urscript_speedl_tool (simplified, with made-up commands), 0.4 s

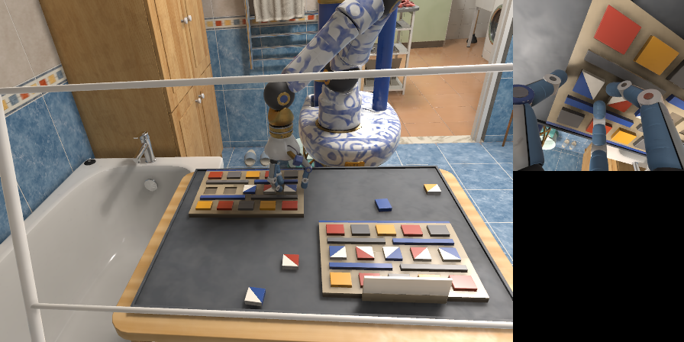R 30 550 829, 0 100 -1, -99 0 15, 45, tips 0 -53 147, 17 11 146, -15 10 146. Base. Camera 593, -4 52 85, 100 8 0

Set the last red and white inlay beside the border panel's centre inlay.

speedl(in_tool([0.127, -0.010, -0.021, 0.00, -0.02, -0.02]), a=5)
rq_move(166)
set_thumb([0.000, 0.000, 0.000])
set_index([0.005, 0.002, 0.000])
set_middle([-0.008, 0.000, 0.000])
set_base([0.000, 0.000, 0.000])
